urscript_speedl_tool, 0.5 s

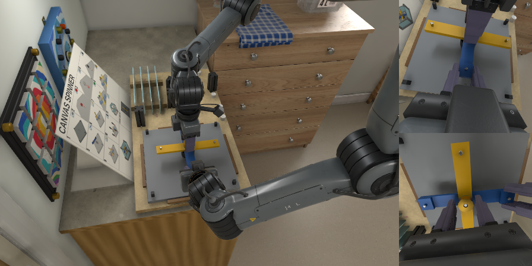R -11 663 555, 0 100 0, 28 0 -96, 40. L 9 684 464, -14 68 72, 98 0 19, 27. Base. Camera 1572, 3 74 67, 100 -4 0

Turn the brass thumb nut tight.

speedl(in_tool([0.000, 0.001, 0.000, 0.00, -0.01, -1.15]), a=5) # right
rq_move(146) # right
speedl(in_tool([0.000, 0.000, 0.000, 0.00, 0.00, 0.00]), a=5) # left
rq_move(255) # left
set_base([0.000, 0.000, 0.000])
